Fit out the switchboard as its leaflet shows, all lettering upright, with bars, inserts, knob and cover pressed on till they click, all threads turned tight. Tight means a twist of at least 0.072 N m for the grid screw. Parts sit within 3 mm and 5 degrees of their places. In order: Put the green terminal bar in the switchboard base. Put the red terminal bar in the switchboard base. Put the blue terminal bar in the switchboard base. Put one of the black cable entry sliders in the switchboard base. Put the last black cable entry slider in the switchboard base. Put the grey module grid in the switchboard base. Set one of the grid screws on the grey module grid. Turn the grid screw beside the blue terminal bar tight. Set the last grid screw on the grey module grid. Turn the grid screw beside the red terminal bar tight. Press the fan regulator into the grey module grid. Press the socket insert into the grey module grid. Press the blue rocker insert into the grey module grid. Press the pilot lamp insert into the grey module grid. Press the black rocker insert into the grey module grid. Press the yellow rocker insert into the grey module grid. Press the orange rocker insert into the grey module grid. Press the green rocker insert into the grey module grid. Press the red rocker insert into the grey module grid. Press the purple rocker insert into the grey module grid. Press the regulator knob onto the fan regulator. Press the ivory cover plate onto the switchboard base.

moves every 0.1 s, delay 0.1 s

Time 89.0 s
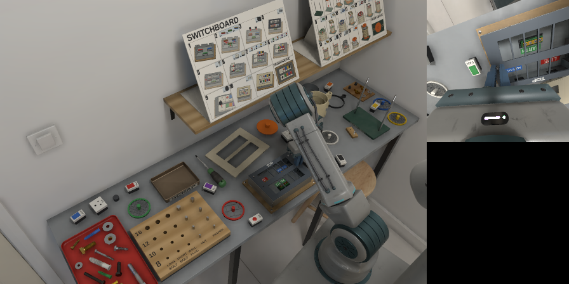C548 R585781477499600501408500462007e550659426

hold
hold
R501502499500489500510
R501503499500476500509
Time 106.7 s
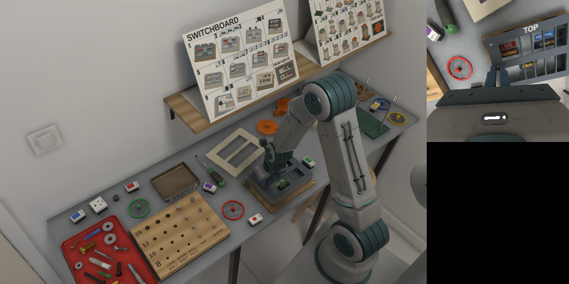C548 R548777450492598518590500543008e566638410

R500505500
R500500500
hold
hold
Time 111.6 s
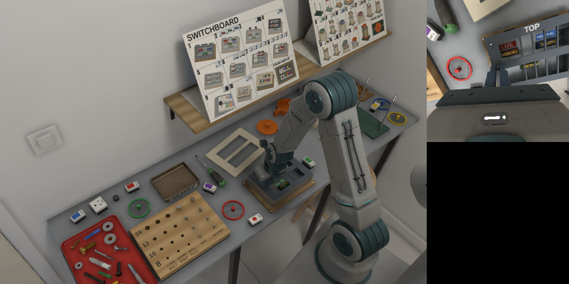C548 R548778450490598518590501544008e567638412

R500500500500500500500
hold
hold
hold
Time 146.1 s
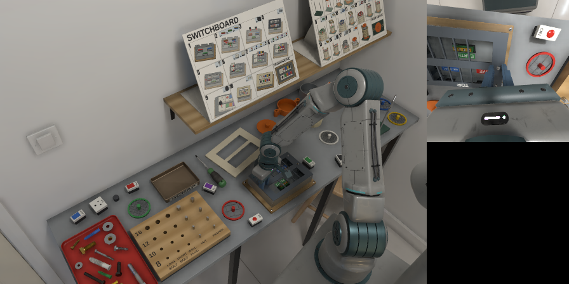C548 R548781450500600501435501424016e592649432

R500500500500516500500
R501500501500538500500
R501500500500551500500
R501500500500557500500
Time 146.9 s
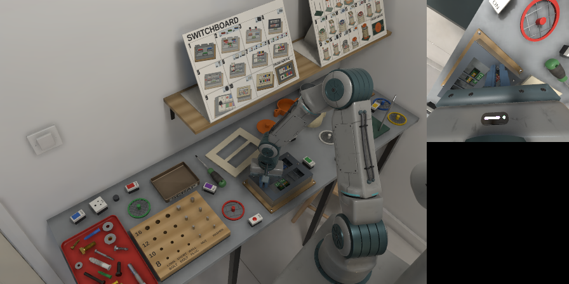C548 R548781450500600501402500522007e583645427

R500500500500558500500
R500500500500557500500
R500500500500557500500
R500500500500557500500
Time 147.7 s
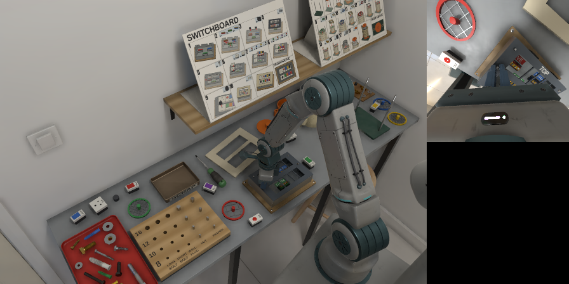C548 R548781450501600500526499597007e569643419

R500501500500558500500
R500501500500557500500
R500501500500557500500
R500501500500557500500
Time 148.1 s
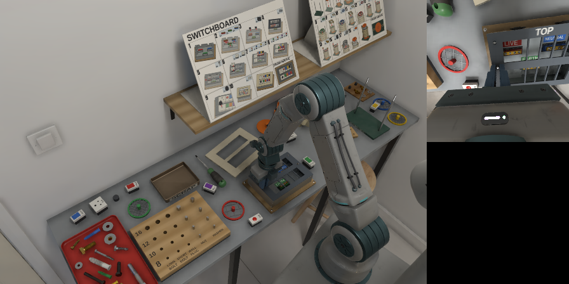C548 R548781450501600500588499548007e562643416

R500501500500557500500
R500501500500557500500
R500501500500557500500e478504488
R500501500501557500500
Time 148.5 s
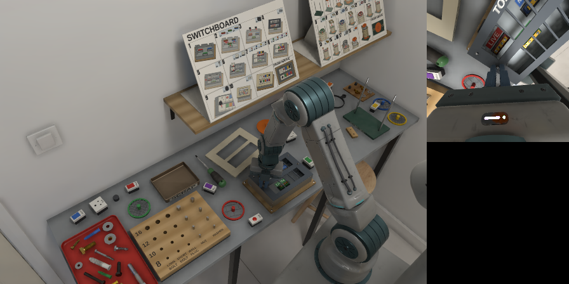C548 R548781450501600500595499470007e555643412

R501501500501557500500
R501501500500557500500
R501501500500557500500
R501501500500558500500
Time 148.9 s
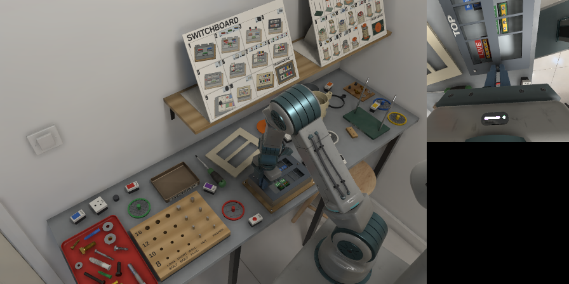C548 R548781450500600500545500411007e547645407

R501501500500558499500
R501501500500557500500
R501501500500555500500
R501501500500546500500
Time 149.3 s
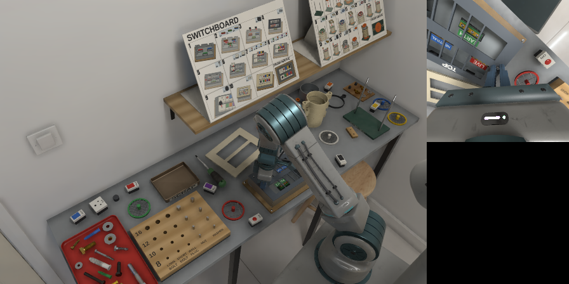C548 R547781450500600500476501403007e539649402

R501501499500534499500
R501501499500519499500
hold
hold
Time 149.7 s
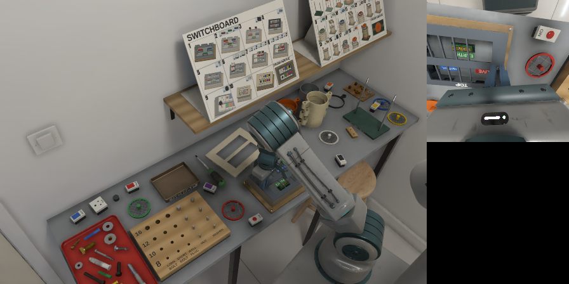C548 R547781450501600501431501428007e534651399

hold
R501502499500488500510
R501502499500475500509
R500502500499460500500
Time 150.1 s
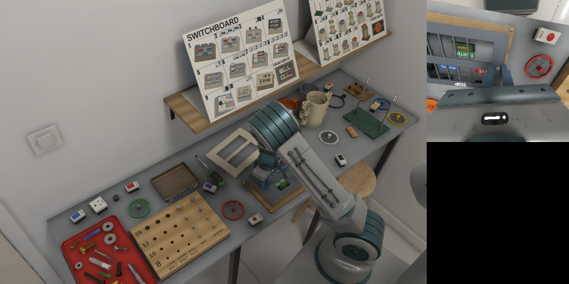C548 R548782450500600501438501421017e534651399

R500500500499449499500
R500499500500443500500
R500499500500442500500
R500500501500442500500
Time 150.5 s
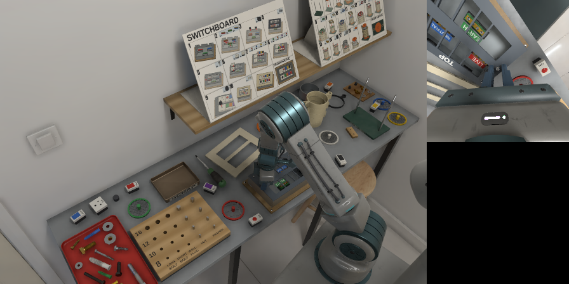C548 R548782450501600500504500400016e540648403

R500500500500442500500
R500500500500443500500
R500499500500443500500
R500500500500443500500
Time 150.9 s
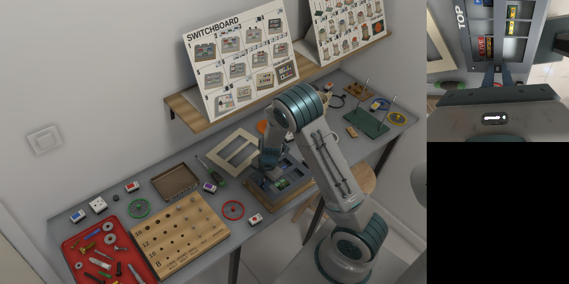C548 R548782450501600501575500433016e549645408

R500499500499443500500
R501499500500443500500
R500500500500442500500
R500500500500442499500
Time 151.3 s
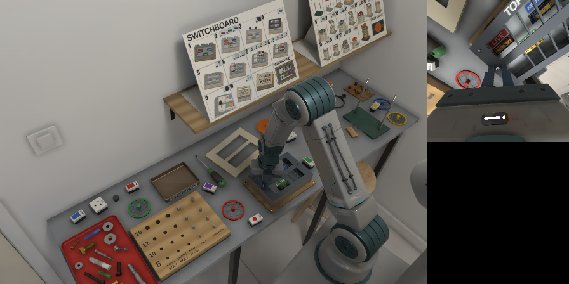C548 R548782450500600501600500507016e556643413

R500500501500443499500
R500500500500443500500
R500500500500443500500
R500499500500443500500
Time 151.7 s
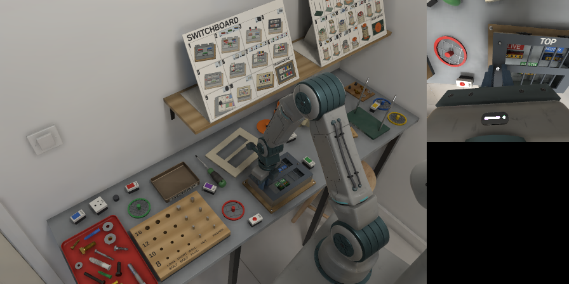C548 R548782450501600501563499577016e563643416

R500499500500443500500
R500500500499443499500
R500500500500443499500
R500500500500443500500
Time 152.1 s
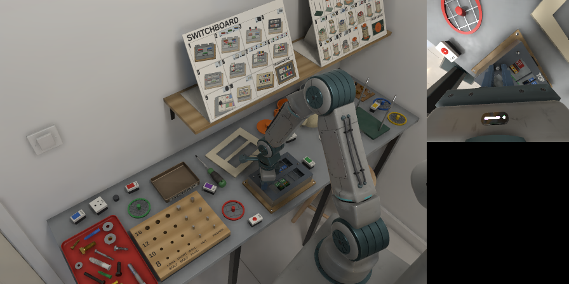C548 R548782450501600500498500600016e569643420

R501500500500443500500
R501500500500443500500
R499500500500443500500
R500500500500443500500
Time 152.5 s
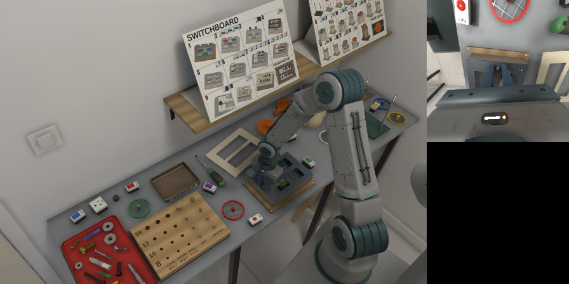C548 R548782450501600501420500561016e576644424

R500500500500443499500
R500500500500443500500
R500500500500443500500
R501500500500443500500e519507510
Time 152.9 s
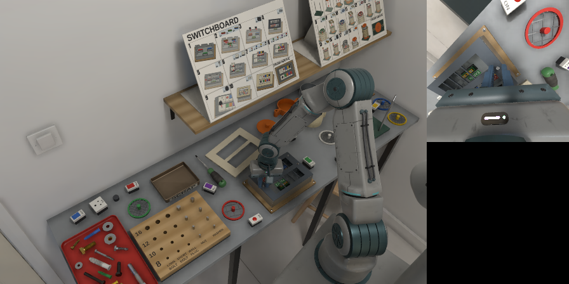C548 R548782450501600501401501485016e584646428

R500500500500444499500
R500500500500453499500
R500500501500470500484
R500500500499504501500
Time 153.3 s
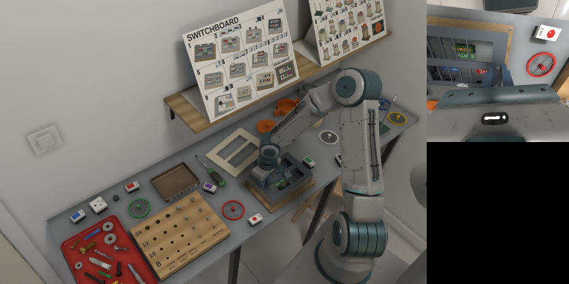C548 R548782450501600501435501424016e591649432

R499500499500536500500
R500500501500555500500
R500500501500560500500
R500500501500560500500
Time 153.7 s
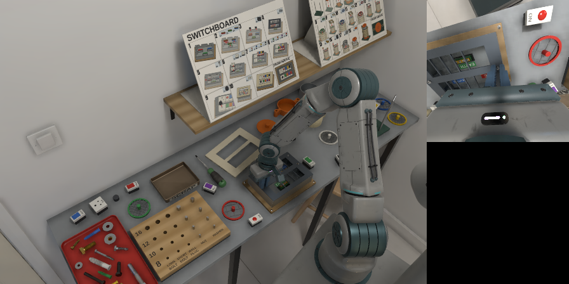C548 R548782449501600500407501463007e588648431

R500500501500559500500
R500500501501558500500
R500500500501558500500
R500500500501558500500
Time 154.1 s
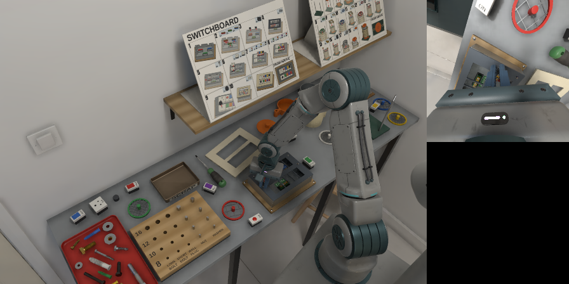C548 R548782450501600500410500543007e581645426

R500500500500559500500
R500500500500559500500
R500500500500558500500
R500500500500558500500
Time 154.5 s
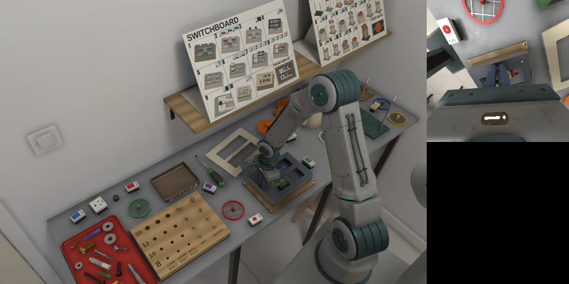C548 R548782450501600500470500596007e573643422

R500500500500558500500
R500500500500558500500
R500500500500558500500
R500500500500558500500
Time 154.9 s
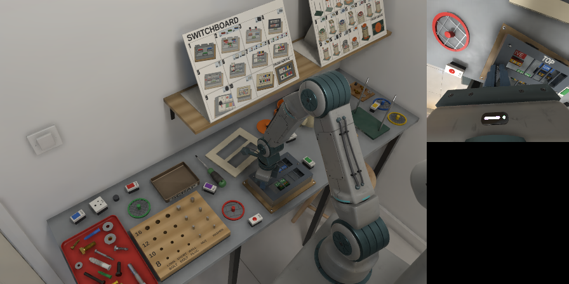C548 R548782450501600500549499587007e566643418

R500501500500558500500
R500501500500558500500
R500501500500558500500
R500501500500558500500
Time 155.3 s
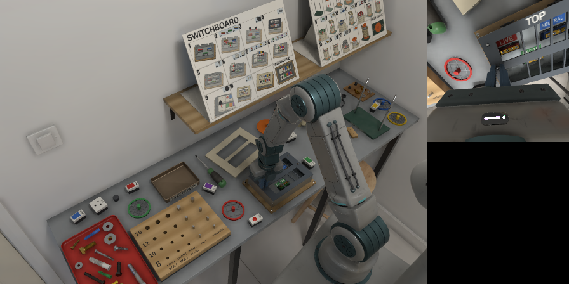C548 R548782450501600500597499524007e560643415

R500501500500558500500
R500501500500559500500
R500501500500555500510
R500501500500536500509e485504491
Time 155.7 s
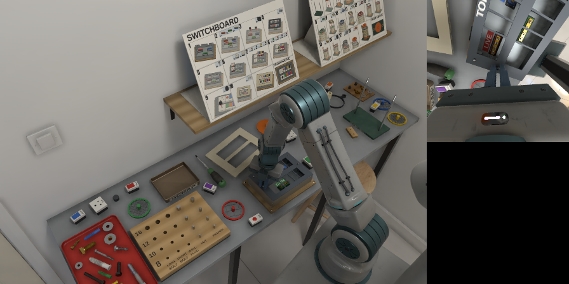C548 R548782450501600500584500446008e553644411

hold
hold
hold
hold
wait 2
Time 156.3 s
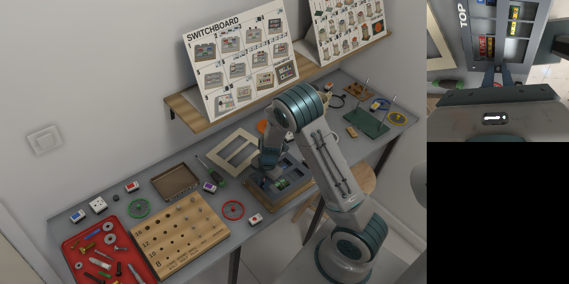C548 R548782450501600500570500429016e549645409

R500500500500491500500
R500500500500481500500
R500499500500468500500
R501499500500459500500
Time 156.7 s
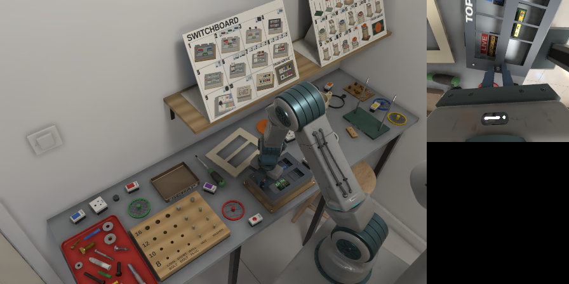C548 R548782450501600500581499442016e550645409

R500500500500454500500
R500500500500455500500
R500500500500463500500
R500500500500473500500
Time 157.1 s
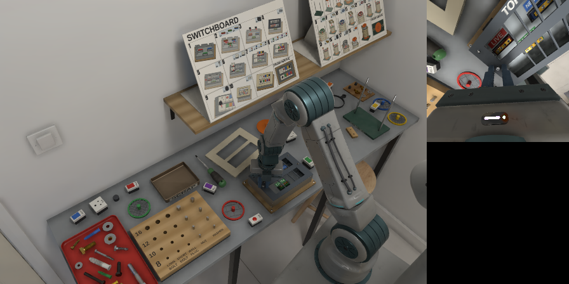C548 R548782450501600500600499500016e555644412

R500500500500485500500
hold
hold
R500500500500500500483
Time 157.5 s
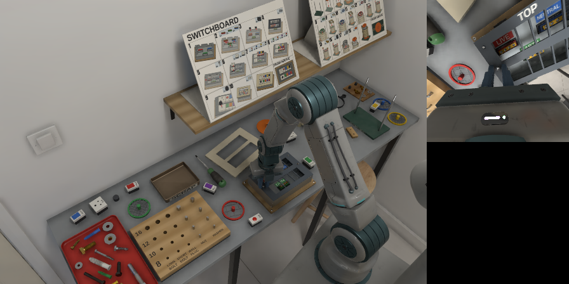C548 R548782450501600500598499519016e558643414

hold
hold
hold
R500500500500504500500
R500500500500519500500
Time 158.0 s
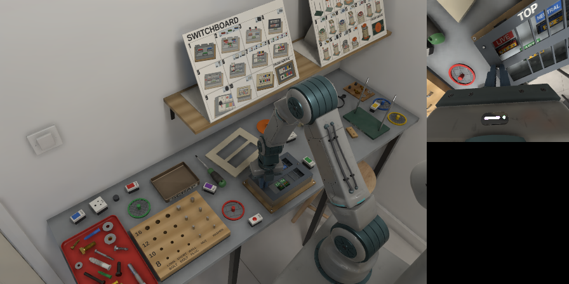C548 R548782450501600500598499519007e558643414

R500500500500535500500
R500500500500544500500
R500500499500547500500
R500500500500547500500
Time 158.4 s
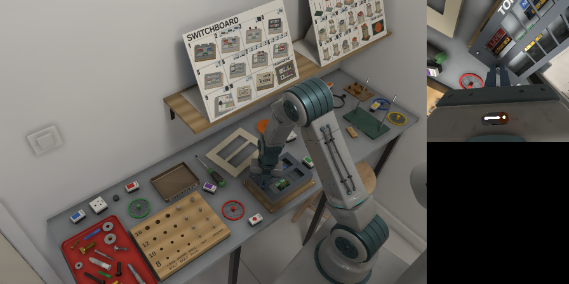C548 R548782450501600500598499480008e554644412

R500500500500544500500
R500500500500528500500
R500500500501512500510
R500500500500502500509
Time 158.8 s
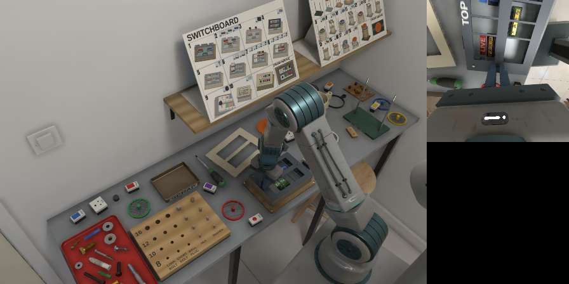C548 R548782450501600500572500430007e549645409

R500500500500500500500
hold
hold
hold
R500495500
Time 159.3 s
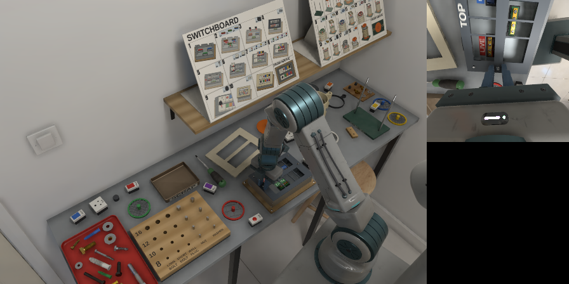C548 R548782450501600500570500429016e549645408

R502490502500499500500
R506487511501495500500
R511488522502489500500
R518490538503482500500
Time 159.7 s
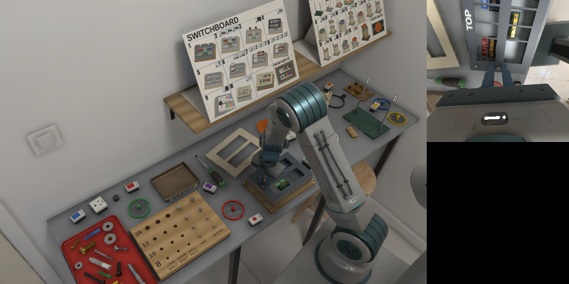C548 R549778452501600501573500432016e550643407

R523492549503477501540
R527495557504473501540
R528497559505472500526
R528499560505471500500
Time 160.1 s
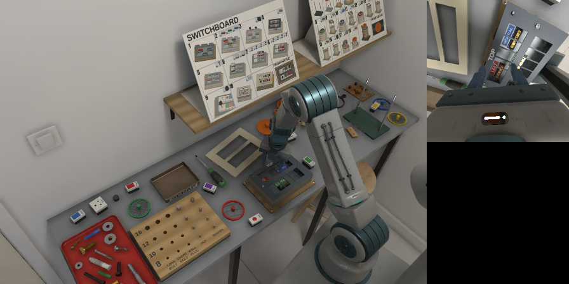C548 R559775472499600506592503460060e559644416

R527500560505471500500
R528503560506471500500
R528505559506472499500
R528507558506472499500
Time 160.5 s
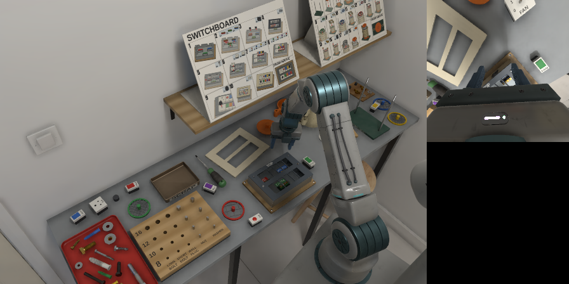C548 R570776496496599511600504500060e571650429

R527509558506473499500
R525512552506476499500
R522513545506479499500
R515512530504485500500
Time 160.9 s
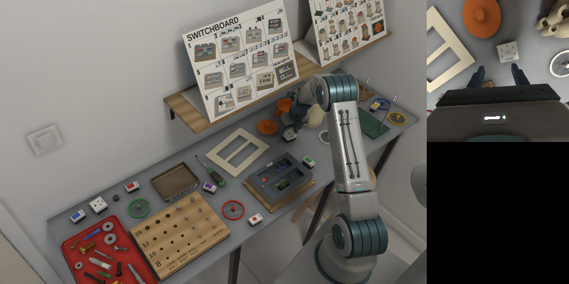C548 R581780518493598516594501535060e584661442

R508510518503492500500
R502506507502497500500
hold
hold
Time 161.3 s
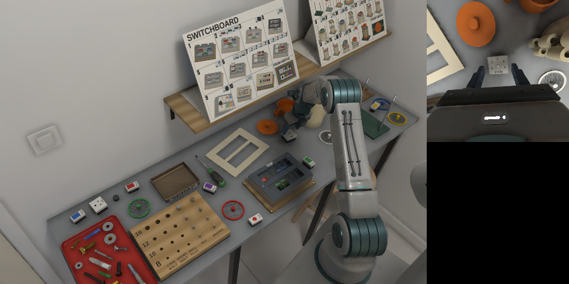C548 R585783524491598519589500546060e590668447

hold
R500500500
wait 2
R500503500
R500506501500499500500
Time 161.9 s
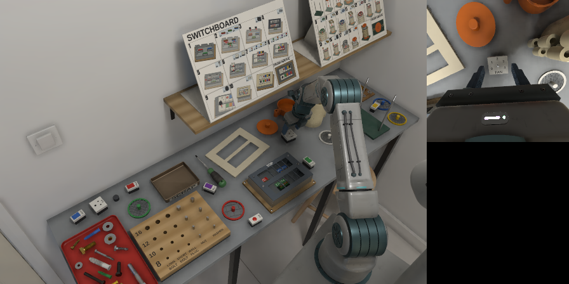C548 R585783524491598519589499545060e590668447

R500512501
R500516501
R500515500
R500510500
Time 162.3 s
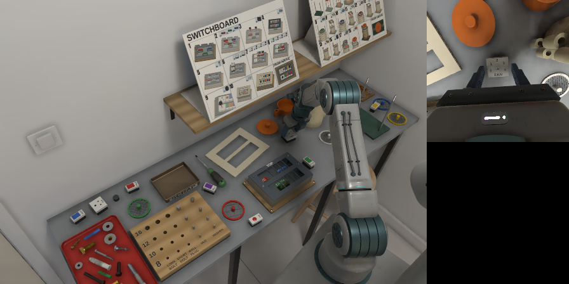C548 R585789525491598519589500546060e590671448

hold
hold
R500500500
R500500500500500500460
R500500500500500500460
R500500500500500500460
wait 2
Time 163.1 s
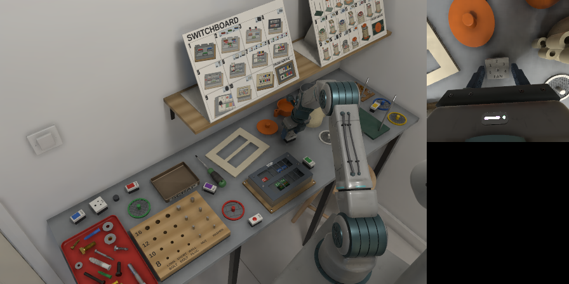C548 R585790525491598519589499546060e590673449

hold
R500500500500500500490
R500500500500500500490
R500500500500500500490
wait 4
R500493500
R501484499
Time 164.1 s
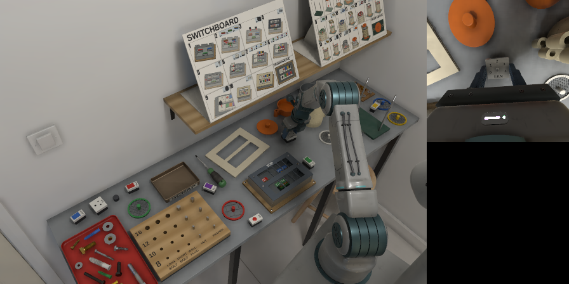C548 R585790525491598519589499546050e590673449

R505472494500501500500
R511466487500503500500
R522467475500506500500
R532474464499508500500
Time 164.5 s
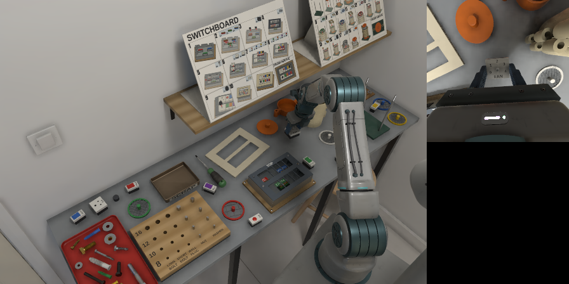C548 R587781522491598519590499545050e591665445

R540483456499509500500
R544489452499510499500
R546494450499510499500
R546496450499510499500
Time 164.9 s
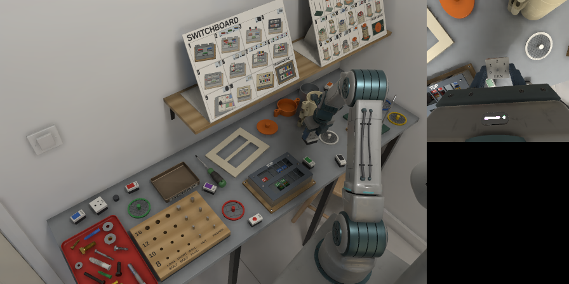C548 R603773503494598520595499531050e598651434

R546498450499510500500
R545498450500510500500
R545497450500510500500
R545496450499510500500
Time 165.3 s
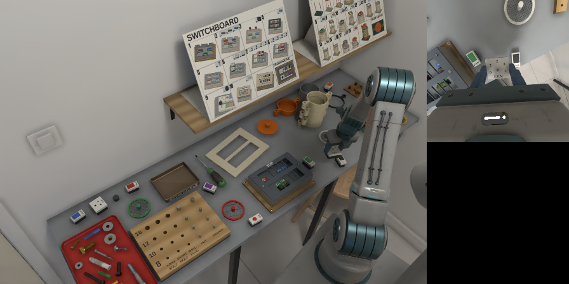C548 R621772483497598520598499518050e608643424

R546496450499509500500
R546496450500509500500
R545495449500509500500
R545494450500509500500
